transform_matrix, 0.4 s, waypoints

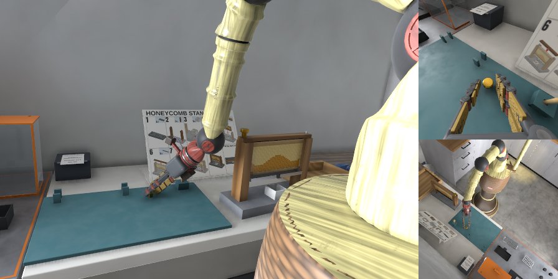R 720 -117 892, 66 24 -71, 34 -94 0, 40. Base. Camera 23 361 1272, 67 -70 -24, -71 -70 7
matrix: 0.671 0.340 0.659 0.720 0.242 -0.940 0.239 -0.117 0.700 -0.001 -0.714 0.892; gripper: 0.040
base: 0.000 0.000 0.000

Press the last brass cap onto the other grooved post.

matrix: 0.668 0.340 0.663 0.720 0.246 -0.940 0.235 -0.117 0.703 0.006 -0.711 0.892; gripper: 0.000
